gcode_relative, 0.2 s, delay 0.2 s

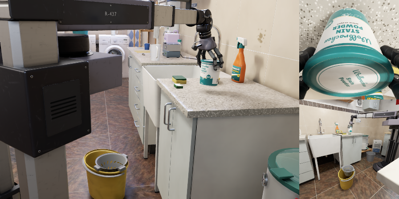R 881 -105 1023, 28 -15 -95, 40 91 -2, 88, tips 19 -53 147, 18 50 147, -18 53 147, -18 -56 147. Camera -434 -616 1251, 79 53 -29, 56 -83 3

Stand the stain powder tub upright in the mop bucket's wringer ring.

G91 G1 X-6.6 Y47.2 Z-0.4 A0.6 B0.5 C4.7 S72.8
